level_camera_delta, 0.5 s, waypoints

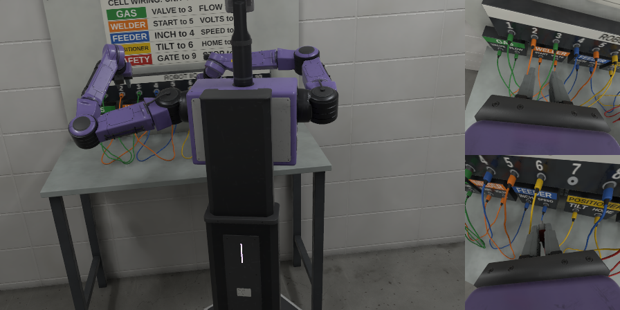R -157 591 1966, -35 71 60, 87 1 50, 15. L -465 522 1917, -7 71 71, 100 0 9, 30. Base. Camera 1628, -2 41 91, 100 6 0

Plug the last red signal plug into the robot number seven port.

R517493569500540500485 B500500500
